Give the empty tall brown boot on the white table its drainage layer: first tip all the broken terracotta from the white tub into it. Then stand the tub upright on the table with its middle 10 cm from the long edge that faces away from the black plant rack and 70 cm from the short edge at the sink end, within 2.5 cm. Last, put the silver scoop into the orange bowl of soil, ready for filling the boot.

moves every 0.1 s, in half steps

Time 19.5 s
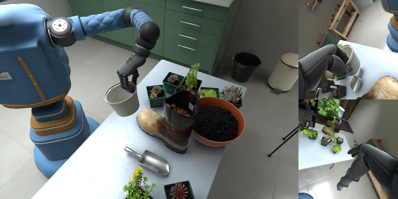C546 R367580364500600500524500403096t517487622i529606624m506607625r482607621e288556371 L478632394507598480584505555000t517462623i524447624m506451623r487449620e477599485

L461588497508512533500
L463592497508512531500
L462596495507510527500
L461598497506508521500
L461598497504506513500
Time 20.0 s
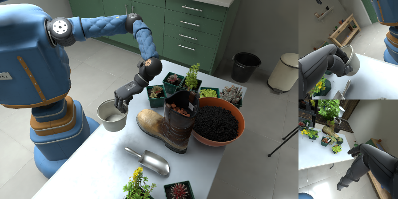C546 R367580364500600500524500403096t517487622i529606623m506607625r482607621e288556371 L467659393480597488585523548000t517462623i524447624m506451623r487450620e479604479

L465598500
L470594501
L476584502
L484570501
L490552500
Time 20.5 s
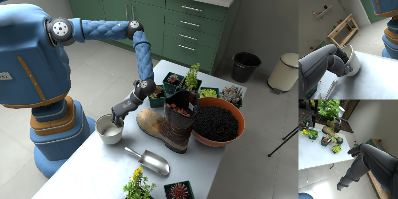C546 R367580364500600500524500403096t517487622i529606623m506607625r482607621e288556371 L461683393479597489585524547000t517462623i524447624m506451623r487450620e480611475

L494534501t502474489i499515493m500507496r500505497
L496514503t500491497i500505498m500502499r500502499
L498502502t500501500i500499500m500499500r500499500
Lt500501500r500499500
Lt500501500i500498500m500498500r500498500
